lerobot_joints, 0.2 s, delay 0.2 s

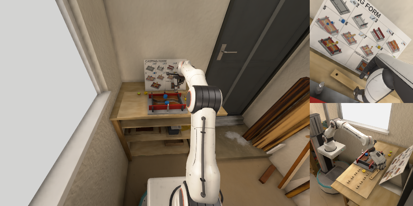R joints 7 38 64 -11 48 -15, 849 -73 65, 0 0 -100, 100 -9 0, 21, tips 21 37 176, 21 96 178, 9 62 105, -14 57 94, -30 55 85. Torso joints 406. Camera 27 153 601, 76 -3 -65, -4 -100 0
{"j1.pos": 7.1, "j2.pos": 37.8, "j3.pos": 63.9, "j4.pos": -11.1, "j5.pos": 48.1, "j6.pos": -15.1, "grip.pos": 15, "thumb_x.pos": 21.3, "thumb_y.pos": 36.9, "thumb_z.pos": 176.2, "index_x.pos": 21.3, "index_y.pos": 96.1, "index_z.pos": 177.8, "middle_x.pos": 9.2, "middle_y.pos": 61.8, "middle_z.pos": 105.4, "ring_x.pos": -13.8, "ring_y.pos": 56.8, "ring_z.pos": 94.1, "little_x.pos": -29.9, "little_y.pos": 55.4, "little_z.pos": 84.7, "t1.pos": 405.9}

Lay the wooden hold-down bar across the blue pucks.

{"j1.pos": 7.1, "j2.pos": 38.1, "j3.pos": 64.3, "j4.pos": -10.8, "j5.pos": 47.3, "j6.pos": -14.9, "grip.pos": 15, "thumb_x.pos": 21.4, "thumb_y.pos": 36.8, "thumb_z.pos": 176.2, "index_x.pos": 21.0, "index_y.pos": 96.2, "index_z.pos": 177.8, "middle_x.pos": 9.0, "middle_y.pos": 61.5, "middle_z.pos": 105.5, "ring_x.pos": -13.9, "ring_y.pos": 56.9, "ring_z.pos": 94.2, "little_x.pos": -30.4, "little_y.pos": 55.1, "little_z.pos": 85.0, "t1.pos": 405.8}
